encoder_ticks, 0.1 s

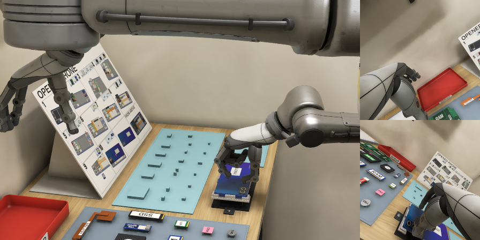R joints -33 18 -14 129 -5 -47 21, 363 -322 71, 18 -1 -98, 98 -4 18, 12, tips 16 29 125, 18 69 124, 7 47 80, -11 43 71. L joints 89 32 -83 85 -123 70 -101, 673 -26 310, 0 0 -100, -100 0 0, 104, tips 9 10 133, 25 -112 135, 6 -113 135, -11 -113 131. Torso joints 882. Base. Camera 195 876 736, 22 -89 -39, -97 -23 -2
1678,2256,1893,3513,1995,1509,2283,12,16,29,125,18,69,124,7,47,80,-11,43,71,3060,2411,1104,3012,652,2849,904,104,9,10,133,25,-112,135,6,-113,135,-11,-113,131,882,0,0,2048

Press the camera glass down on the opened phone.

1678,2257,1894,3514,1996,1509,2283,9,17,32,123,18,68,124,7,47,79,-11,43,70,3059,2410,1104,3010,652,2848,903,104,9,10,133,25,-112,135,6,-113,135,-11,-113,131,882,0,0,2048
